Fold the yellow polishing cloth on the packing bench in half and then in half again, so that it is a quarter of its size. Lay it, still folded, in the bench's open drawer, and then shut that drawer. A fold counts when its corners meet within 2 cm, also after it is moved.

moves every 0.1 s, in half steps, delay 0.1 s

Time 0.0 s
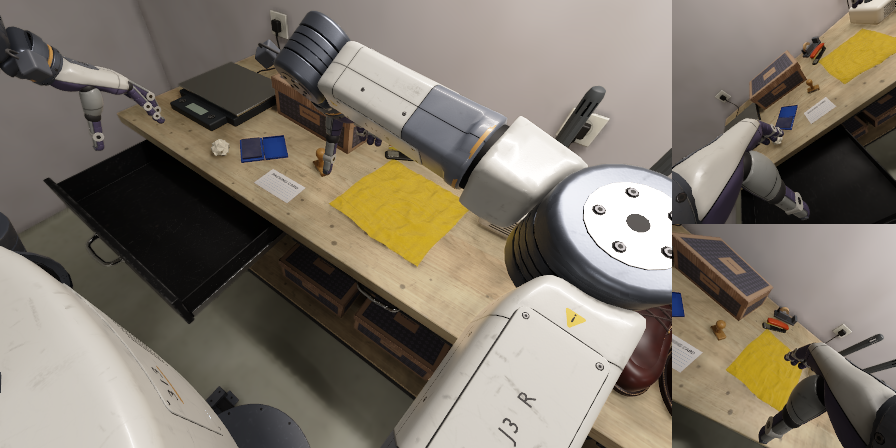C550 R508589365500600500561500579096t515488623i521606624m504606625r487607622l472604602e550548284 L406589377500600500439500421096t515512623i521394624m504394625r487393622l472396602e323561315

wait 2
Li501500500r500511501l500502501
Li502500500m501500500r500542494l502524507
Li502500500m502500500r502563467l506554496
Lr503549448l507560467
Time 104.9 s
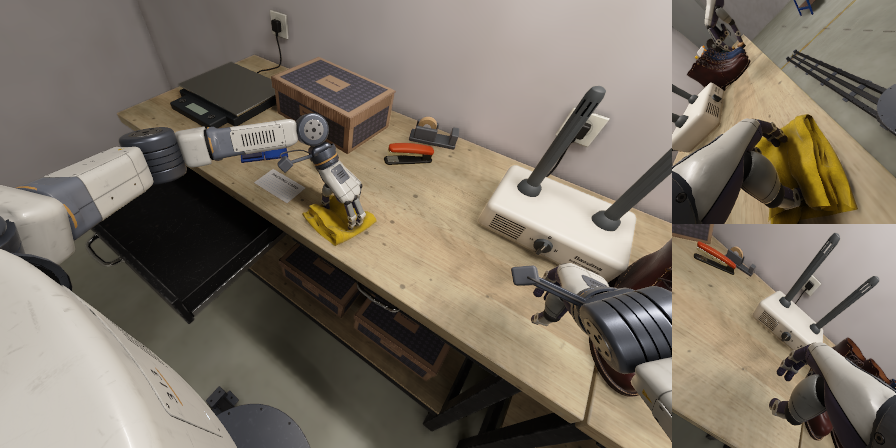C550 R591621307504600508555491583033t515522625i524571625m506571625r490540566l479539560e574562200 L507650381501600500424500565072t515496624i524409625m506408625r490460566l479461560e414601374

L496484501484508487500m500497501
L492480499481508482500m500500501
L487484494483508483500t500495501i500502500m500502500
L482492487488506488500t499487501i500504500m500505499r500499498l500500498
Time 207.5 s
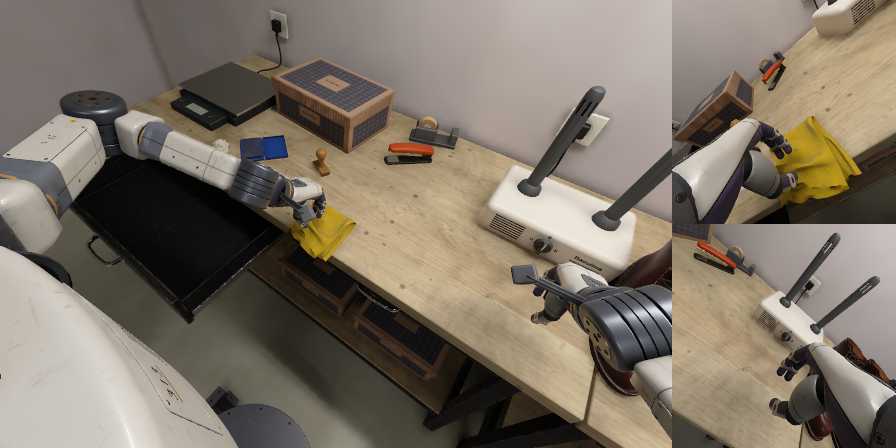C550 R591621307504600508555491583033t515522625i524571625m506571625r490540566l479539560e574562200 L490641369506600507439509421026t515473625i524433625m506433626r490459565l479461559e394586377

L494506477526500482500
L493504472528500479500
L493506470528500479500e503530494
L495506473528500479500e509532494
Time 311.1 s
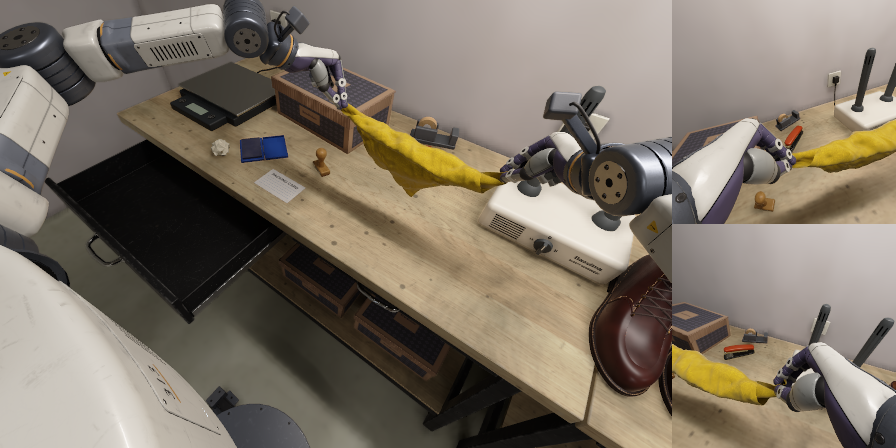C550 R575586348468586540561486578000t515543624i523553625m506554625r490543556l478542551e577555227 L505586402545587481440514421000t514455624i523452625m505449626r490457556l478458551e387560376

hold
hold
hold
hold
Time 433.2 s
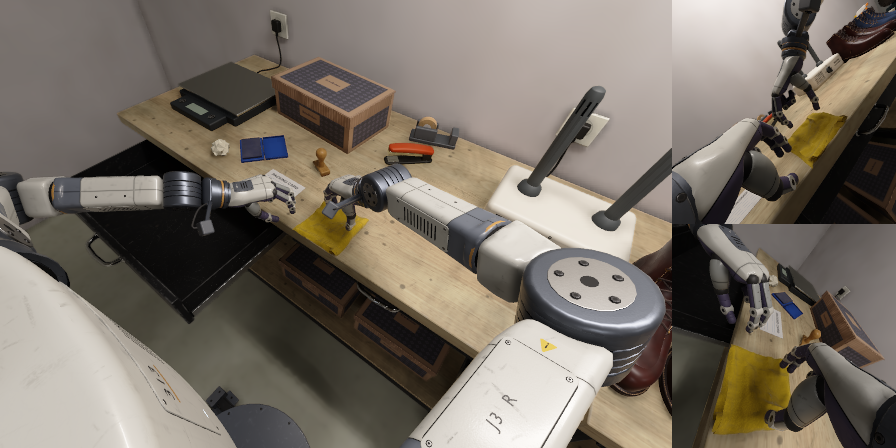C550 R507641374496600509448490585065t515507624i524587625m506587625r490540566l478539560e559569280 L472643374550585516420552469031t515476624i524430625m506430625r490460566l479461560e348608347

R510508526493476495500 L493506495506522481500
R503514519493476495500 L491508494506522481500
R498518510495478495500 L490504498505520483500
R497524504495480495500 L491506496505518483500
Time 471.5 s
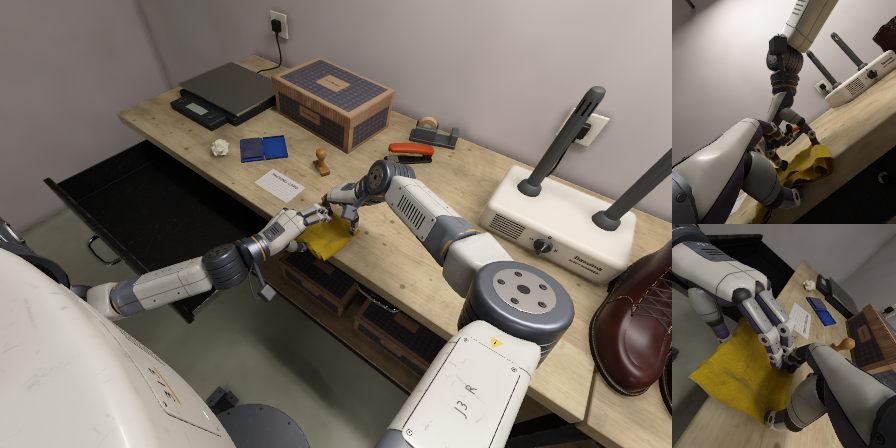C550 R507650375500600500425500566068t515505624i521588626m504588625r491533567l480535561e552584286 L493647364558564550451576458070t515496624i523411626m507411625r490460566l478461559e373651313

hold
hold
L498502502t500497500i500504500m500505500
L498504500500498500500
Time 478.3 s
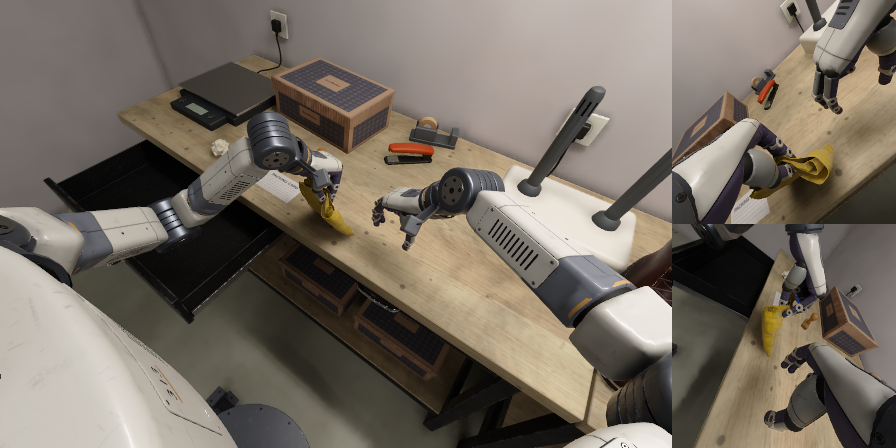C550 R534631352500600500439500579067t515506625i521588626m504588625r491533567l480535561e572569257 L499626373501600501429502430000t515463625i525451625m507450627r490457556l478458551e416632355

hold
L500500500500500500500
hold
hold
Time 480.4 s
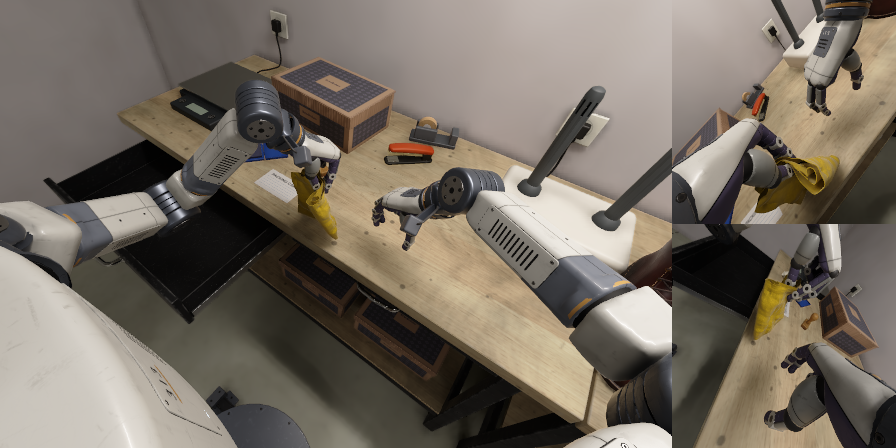C550 R534631352500600500439500579067t515506625i521588626m504588625r491533567l480535561e572569257 L496616371500600500416500446000t515463625i525451625m507450627r490457556l478458551e416625360

hold
hold
hold
hold
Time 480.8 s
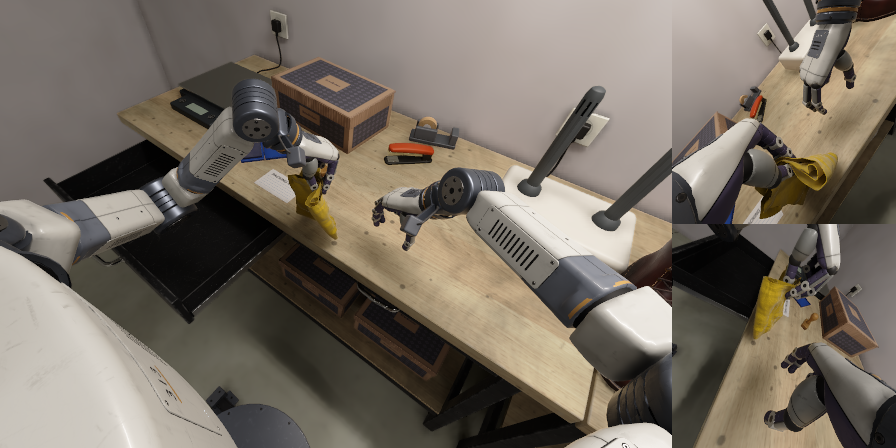C550 R534631352500600500439500579067t515506625i521588626m504588625r491533567l480535561e572569257 L496616370500600500414500449000t515463625i525451625m507450627r490457556l478458551e414624361

B500501501
B500508510
B500521527
B501536544
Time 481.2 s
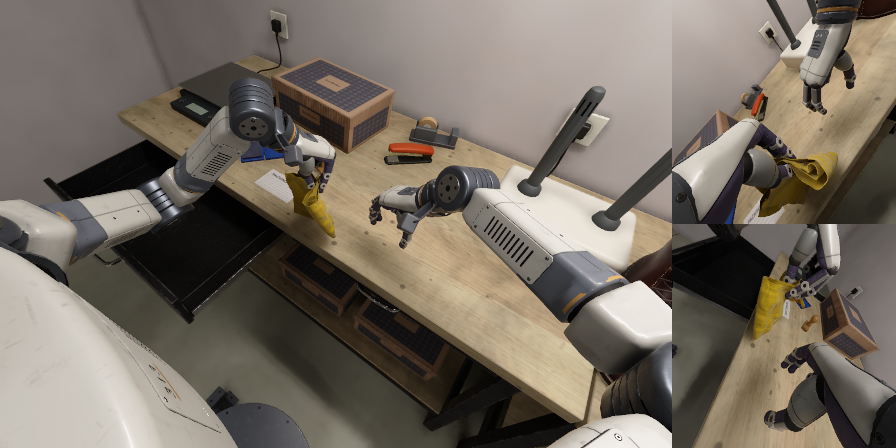C550 R531631355499600500437499578067t515506625i521588626m504588625r491533567l480535561e571569259 L492616372500600500415500447000t515463625i525451625m507450627r490457556l478458551e412624362

B502545555
B503549560
B505545556
B506536546
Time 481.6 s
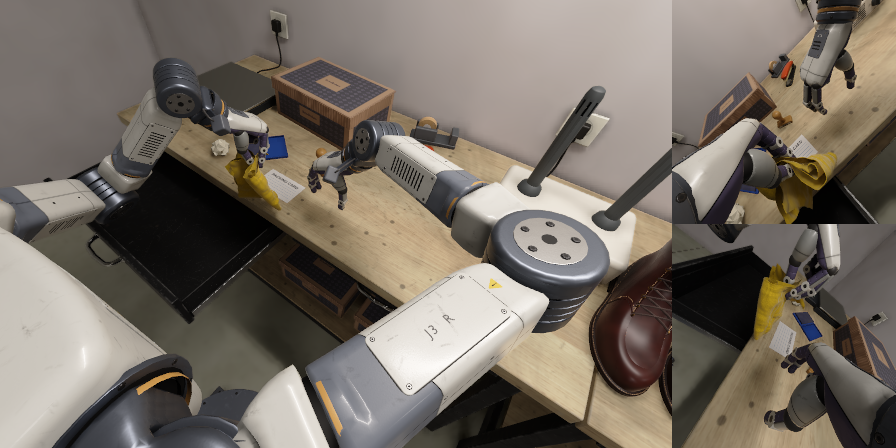C550 R494631382500600500425500566067t515506625i521588626m504588625r491533567l480535561e553569290 L453616393500600500425500433000t515463625i525451625m507450627r490457556l478458551e380624367

B505522530
L509498494
hold
hold
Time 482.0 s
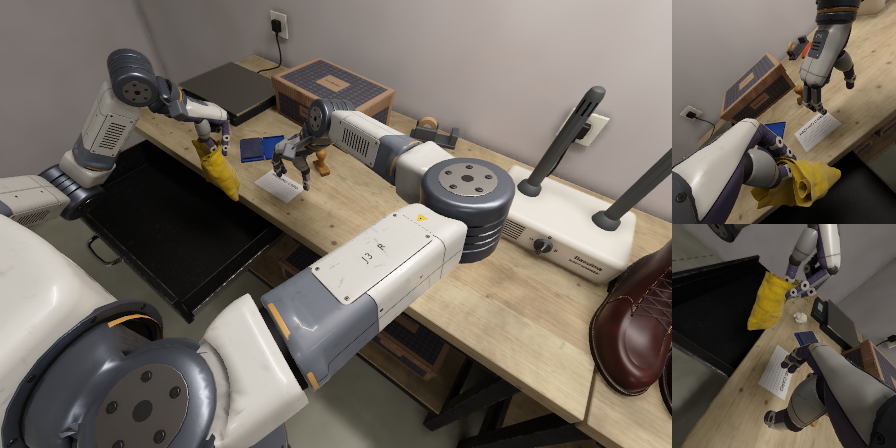C550 R479631392500600500420501561067t515506625i521588626m504588625r491533567l480535561e540569310 L436616400501600500430500428000t515463625i525451625m507450627r490457556l478458551e361624370

hold
hold
hold
hold
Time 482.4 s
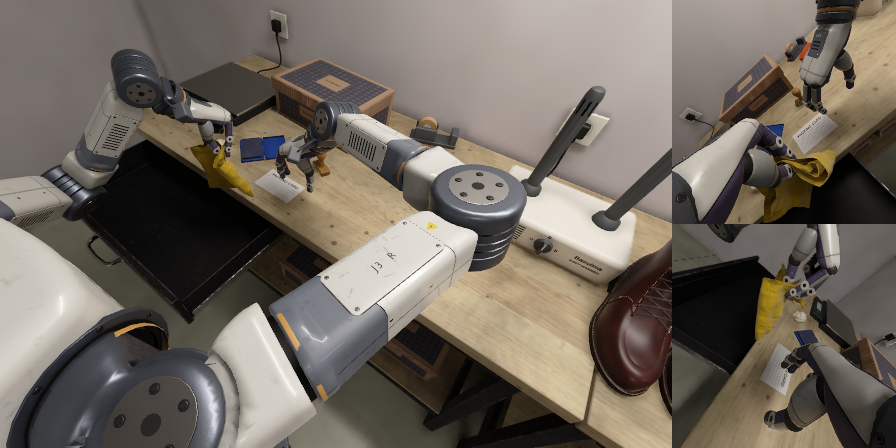C550 R480631391500600500421500561067t515506625i521588626m504588625r491533567l480535561e541569309 L438616399500600500430500428000t515463625i525451625m507450627r490457556l478458551e362624369

hold
hold
hold
hold
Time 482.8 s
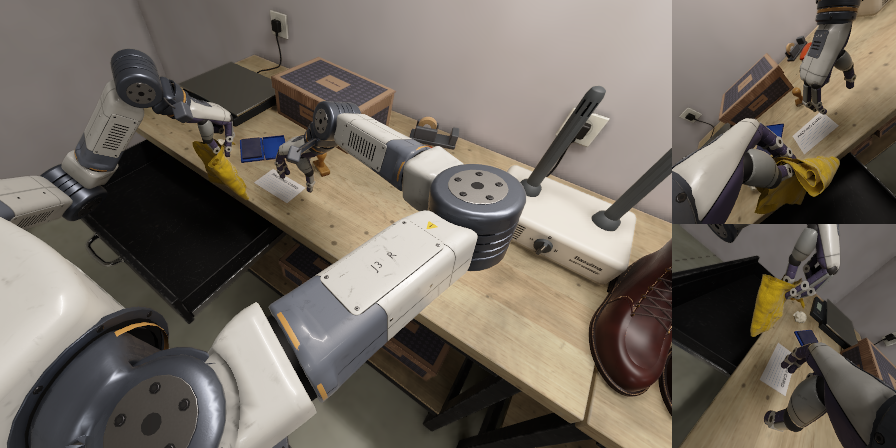C550 R480631391500600500421500561067t515506625i521588626m504588625r491533567l480535561e541569309 L438616399500600500430500428000t515463625i525451625m507450627r490457556l478458551e362624369

hold
L495500495500508500500e479490504
L488500490500518500500e458482507
L480500484500526500500e455488500
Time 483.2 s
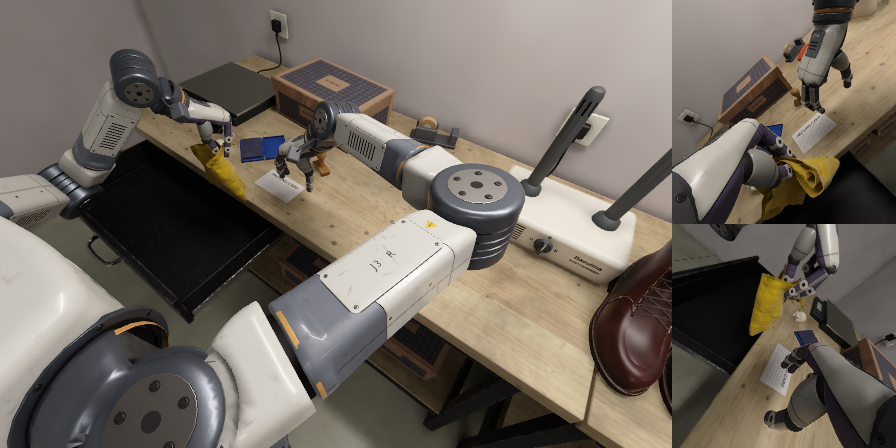C550 R480631391500600500421500561067t515506625i521588626m504588625r491533567l480535561e541569309 L437616398500600500427500431000t515463625i525451625m507450627r490457556l478458551e360623370

L479502482500530500500
L479506482500532500500
L479506482500532500500
L479508482500534500500
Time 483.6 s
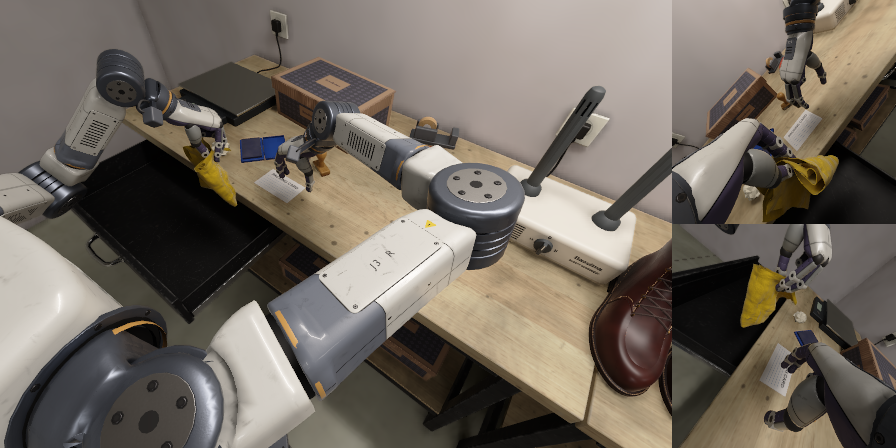C550 R480631391500600500421500561067t515506625i521588626m504588625r491533567l480535561e541569309 L433617395500600500414500448000t515463625i525451625m507450627r490457556l478458551e352622369

L478510484498534500500
L480514484498532500500
L480518484500532500500
L484520487500532500500
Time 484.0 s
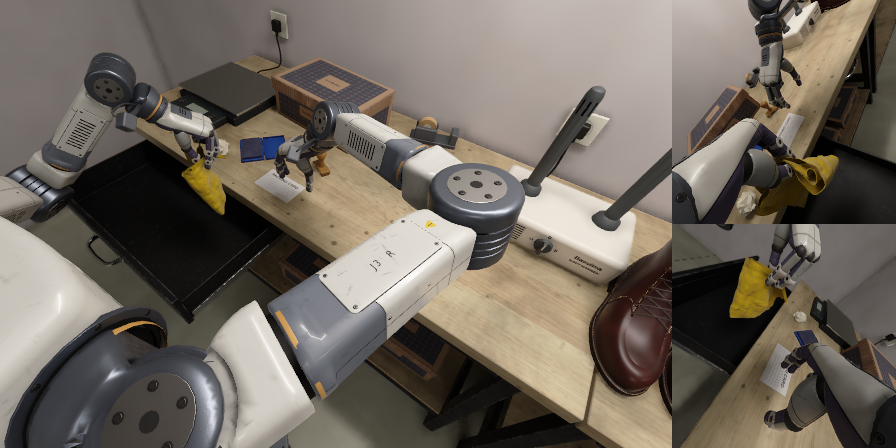C550 R480631391500600500421500561067t515506625i521588626m504588625r491533567l480535561e541569309 L428619391500600500405500470000t515463625i525451625m507450627r490457556l478458551e346623367

L486522487500532500500
L490522490498532500500
L489526492498532500500
L491528494500532500500
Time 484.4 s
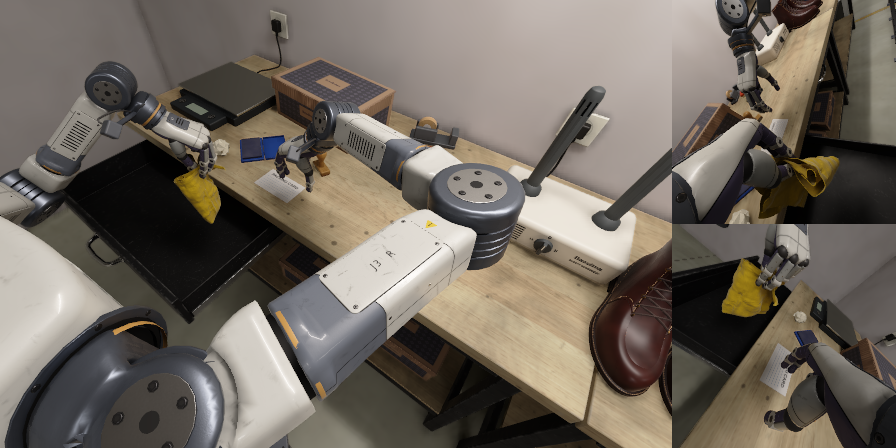C550 R480631391500600500421500561067t515506625i521588626m504588625r491533567l480535561e541569309 L426624388500600500400500494000t515463625i525451625m507450627r490457556l478458551e342624364

L493528493500532500500
L497528493500532500500
L499528496500532500500
L498528498500532500500
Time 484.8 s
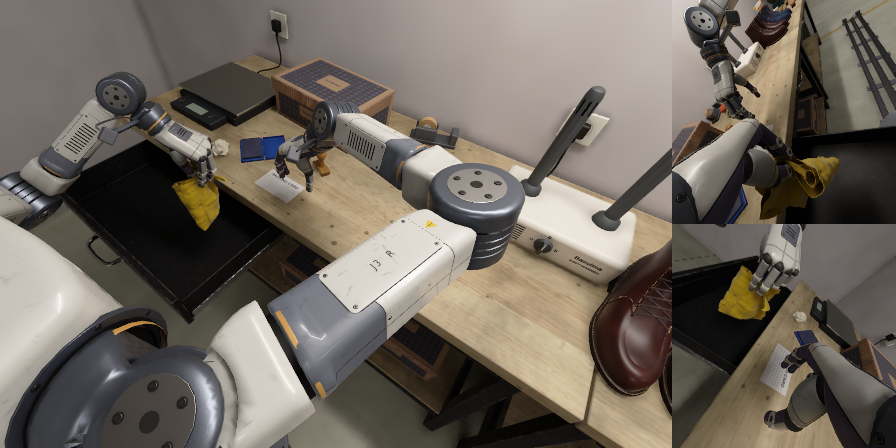C550 R480631391500600500421500561067t515506625i521588626m504588625r491533567l480535561e541568309 L424630387500600500401500517000t515463625i525451625m507450627r490457556l478458551e340625363

L496528497500532500500
L497528495500524500500
L499524496500516500500
L498516498
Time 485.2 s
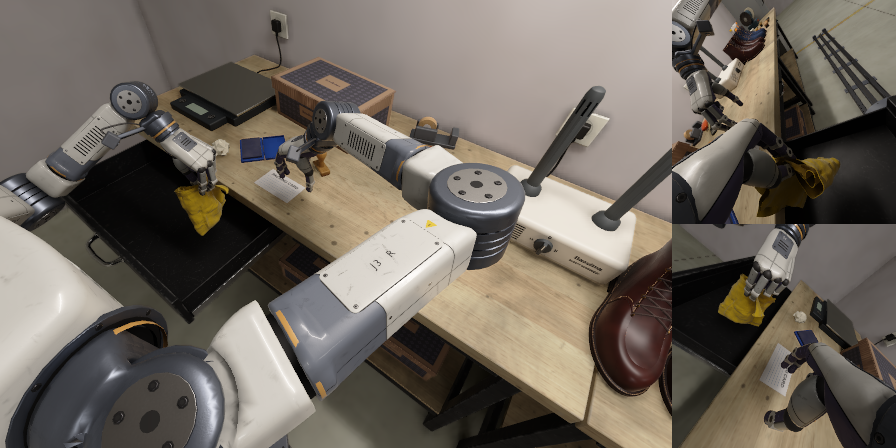C550 R480631391500600500421500561067t515506625i521588626m504588625r491533567l480535561e541568309 L424636386500600500407500536000t515463625i525451625m507450627r490457556l478458551e341625362

hold
hold
hold
hold
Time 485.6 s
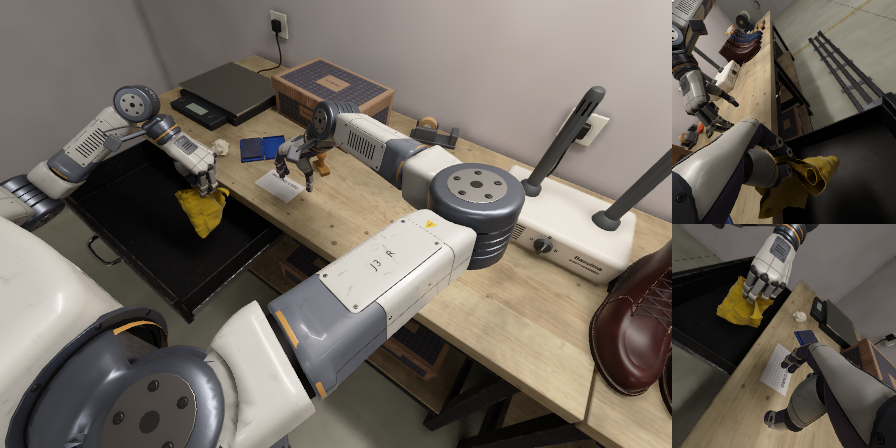C550 R480631391500600500421500561067t515506625i521588626m504588625r491533567l480535561e541568309 L424637386500600500408500538000t515463625i525451625m507450627r490457556l478458551e341626362

hold
L500498500
hold
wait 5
Le481476513
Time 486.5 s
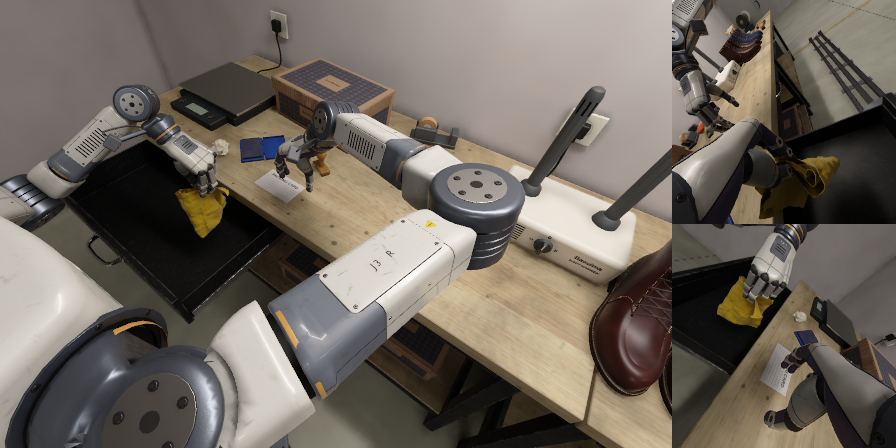C550 R480631391500600500421500561067t515506625i521588626m504588625r491533567l480535561e541568309 L424637386500600500407500538000t515463625i525451625m507450627r490457556l478458551e341626362

Le464452522
Le457440523
Le462438520
Le468440519
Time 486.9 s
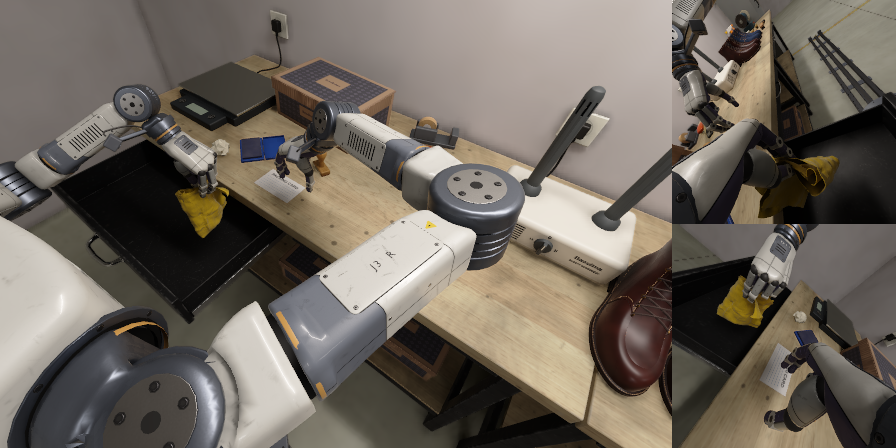C550 R480631391500600500421500561067t515506625i521588626m504588625r491533567l480535561e541569309 L424637386500600500408500538000t515463625i525451625m507450627r490457556l478458551e335618365

Le472442517
Le477442516
Le481442515
Le486458510
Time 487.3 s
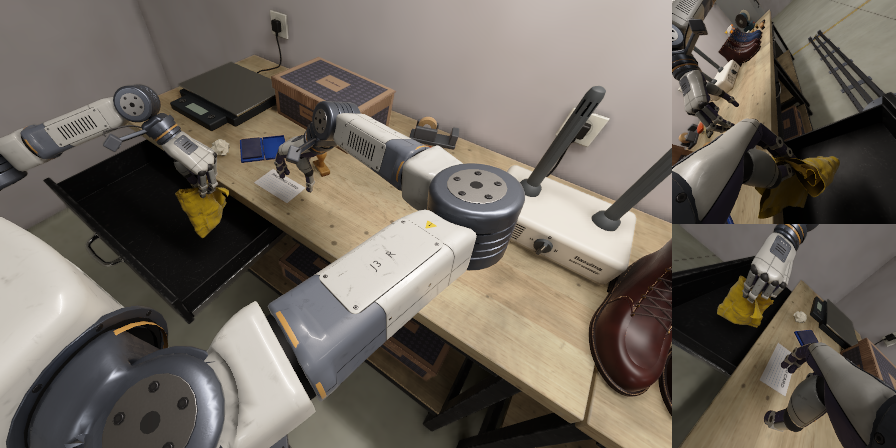C550 R480631391500600500421500561067t515506625i521588626m504588625r491533567l480535561e541569309 L424637386500600500408500538000t515463625i525451625m507450627r490457556l478458551e329606369

hold
hold
hold
hold
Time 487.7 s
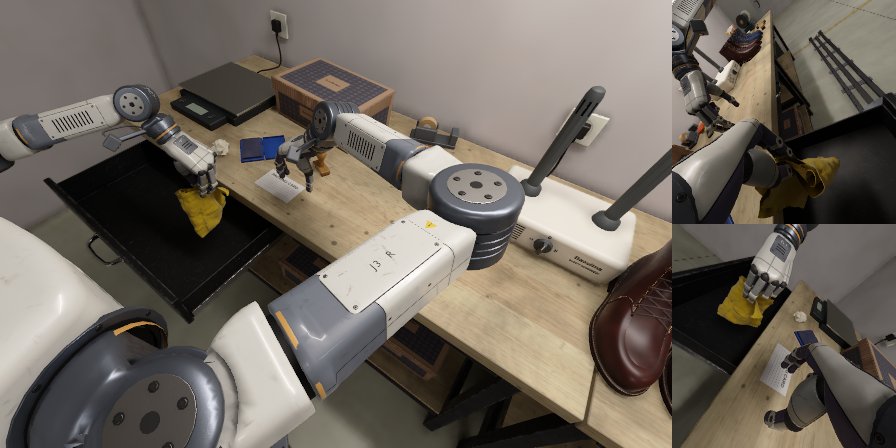C550 R480631391500600500421500561067t515506625i521588626m504588625r491533567l480535561e541569309 L424637386500600500407500538000t515463625i525451625m507450627r490457556l478458551e327600370

L500518500
L502538502
L501556504
L501562504500502500500
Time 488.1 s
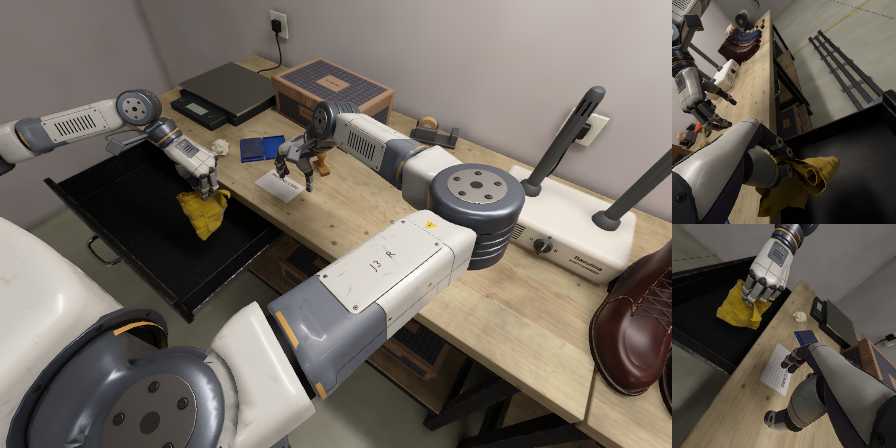C550 R480631391500600500421500561067t515506625i521588626m504588625r491533567l480535561e541569309 L424641386500600500408500538000t515463625i525451625m507450627r490457556l478458551e327602370

L501566504
L499564504
L493558507
L484550507e493506493
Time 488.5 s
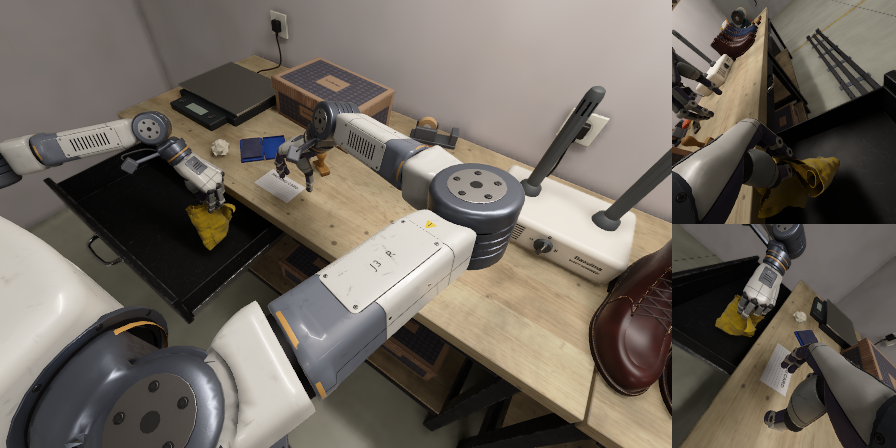C550 R480631391500600500421500561067t515506625i521588626m504588625r491533567l480535561e541569309 L424654387500600500408500539000t515463625i525451625m507450627r490457556l478458551e328607368

L478540508e489502492
L474530510
L474524510
L472524509
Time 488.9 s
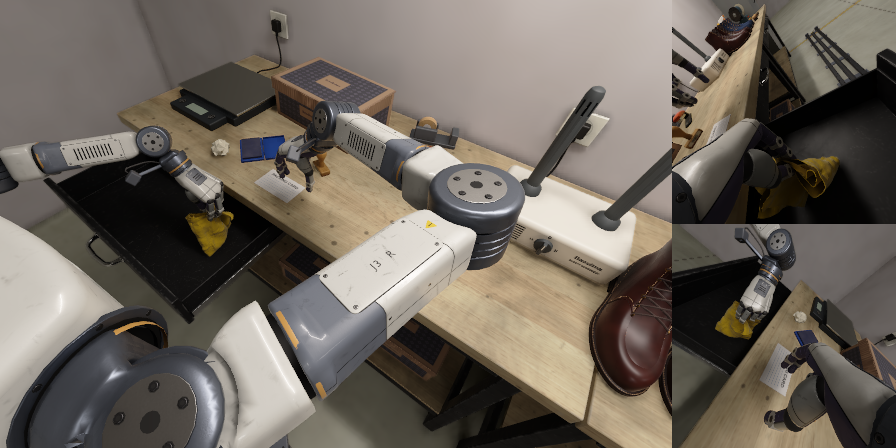C550 R480631391500600500421500561067t515506625i521588626m504588625r491533567l480535561e541569309 L420663389500600500408500539000t515463625i525451625m507450627r490457556l478458551e326608366

L472524509
L472522509500502500500
L472522507
L472524509
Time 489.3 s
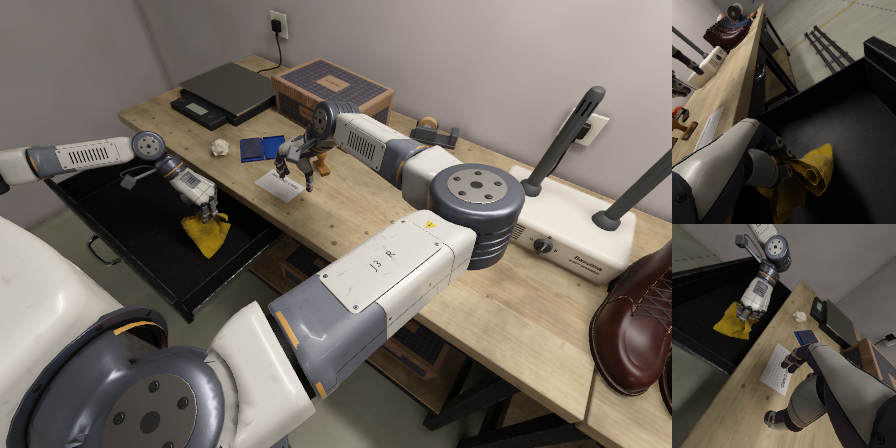C550 R480631391500600500421500561067t515506625i521588626m504588625r491533567l480535561e541569309 L414668391500600500408500539000t515463625i525451625m507450627r490457556l478458551e323609364

L472524509
L472524509
L472524509
L474524508
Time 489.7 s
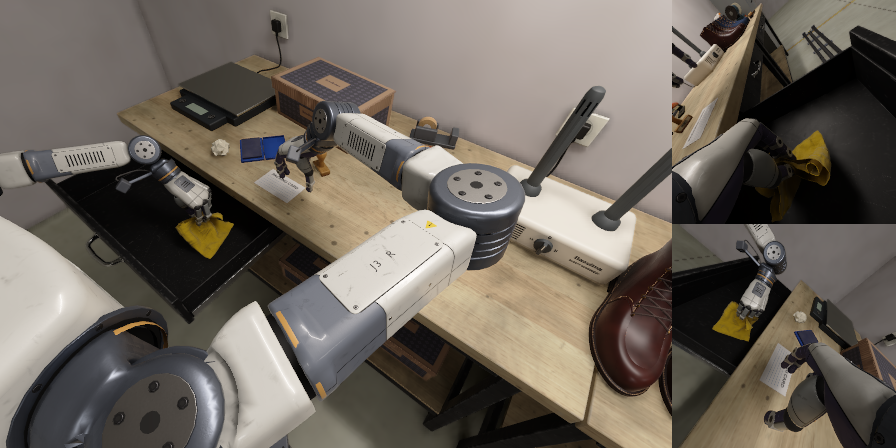C550 R480631391500600500421500561067t515506625i521588626m504588625r491533567l480535561e541569309 L408673393500600500408500540000t515463625i525451625m507450627r490457556l478458551e321609362

L476522508
L478518508
L485512505
hold
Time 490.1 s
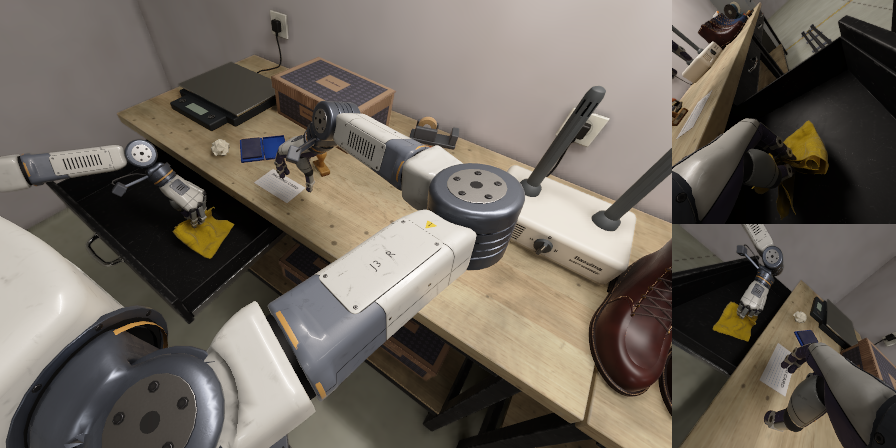C550 R480631391500600500421500561067t515506625i521588626m504588625r491533567l480535561e541569309 L403677395500600500408500540000t515463625i525451625m507450627r490457556l478458551e319610360

hold
hold
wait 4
L497500491502506502500
L493500482501512504500
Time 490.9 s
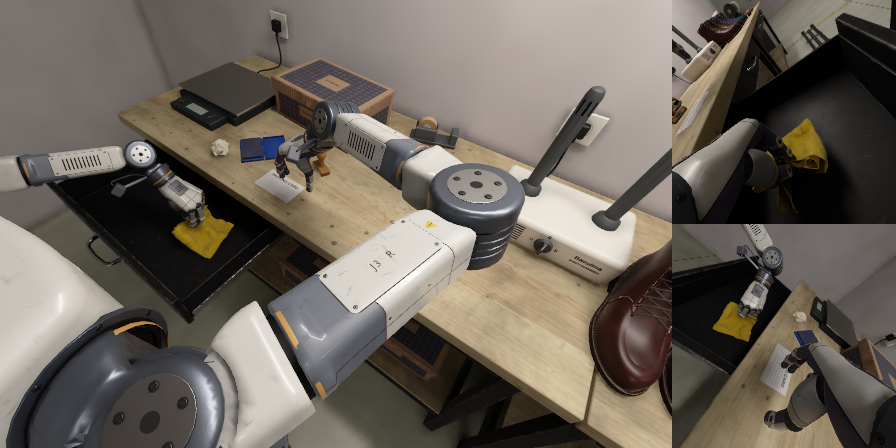C550 R480631391500600500421500561067t515506625i521588626m504588625r491533567l480535561e541569309 L402678395500600500408500540000t515463625i525451625m507450627r490457556l478458551e319610360

L489502480501516504500
L489502480503516505500
L489502480503514505500
L489504482501514504500
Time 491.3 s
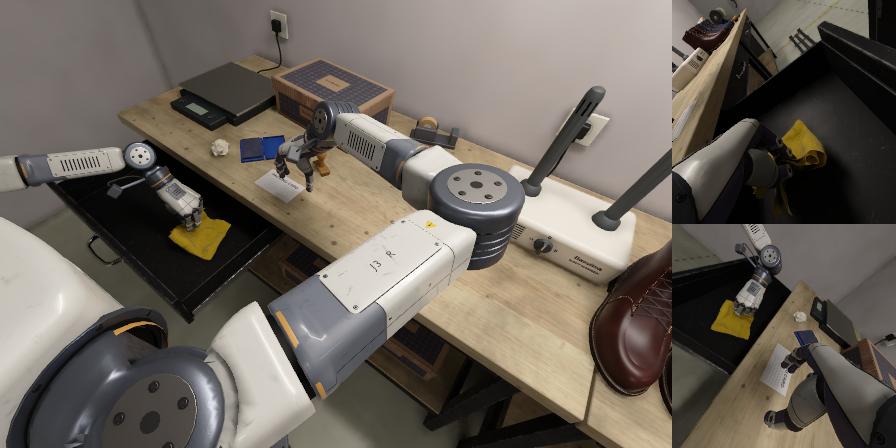C550 R480631391500600500421500561067t515506625i521588626m504588625r491533567l480535561e541569309 L400678391497600502413497549000t515463625i525451625m507450627r490457556l478458551e318609360

L489506482501514504500
L491506484501514504500
L494504491
L498502498500504502500
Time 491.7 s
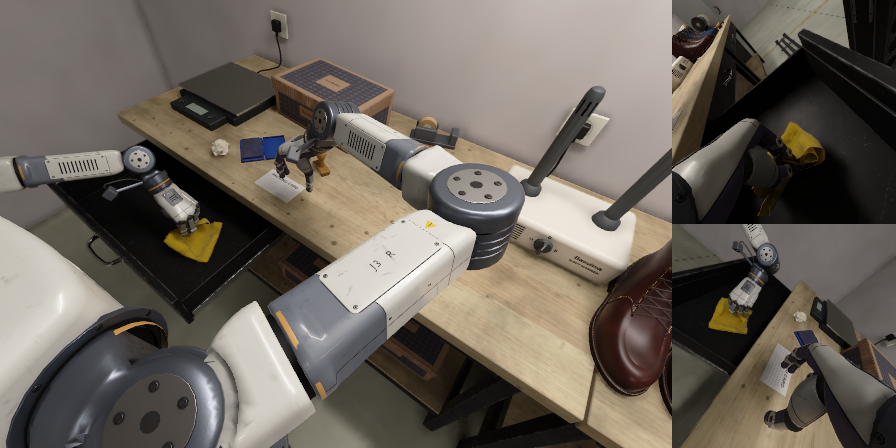C550 R480631391500600500421500561067t515506625i521588626m504588625r491533567l480535561e541569309 L398679387494600504418493557000t515463625i525451625m507450627r490457556l478458551e318609359

L500500500
hold
hold
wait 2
L493504503496498491500
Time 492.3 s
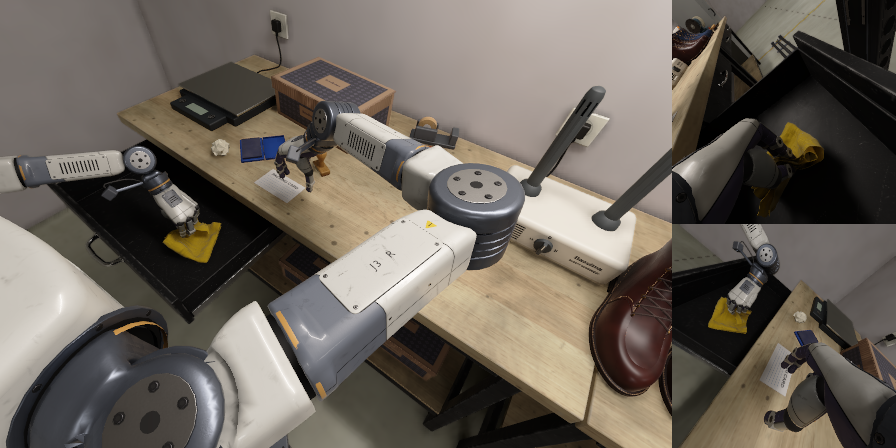C550 R480631391500600500421500561067t515506625i521588626m504588625r491533567l480535561e541569309 L398679387494600504419493558000t515463625i525451625m507450627r490457556l478458551e318609360

L486506508491498484500
L480510511487498479500
L480510511486498477500
L482510509486498477500
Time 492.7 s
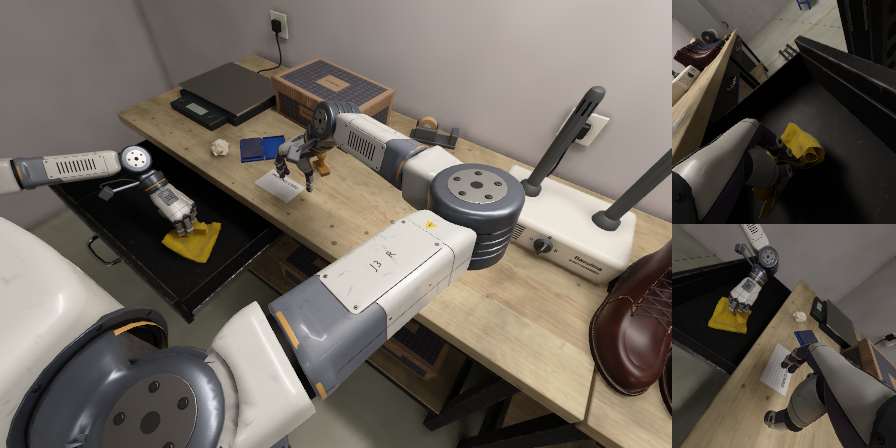C550 R480631391500600500421500561067t515506625i521588626m504588625r491533567l480535561e541569309 L396680388503600498418504558000t515463625i525451625m507450627r490457556l478458551e317609358

L482508509485500479500
L482510509485500479500e505510497
L482510509485498479500
L484512507485498479500
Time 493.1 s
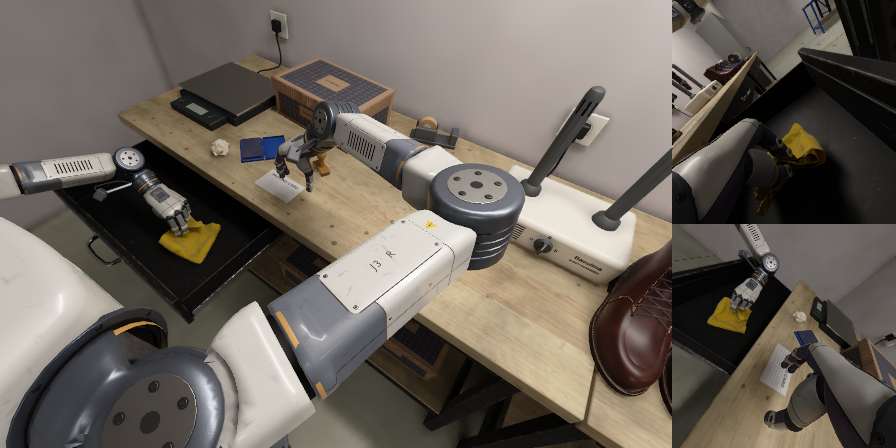C550 R480631391500600500421500561067t515506625i521588626m504588625r491533567l480535561e541569309 L393682390519597488420523556000t515463625i525452625m507450627r490457556l478458551e316612356

L484510507487500481500
hold
hold
L500500500500500500500
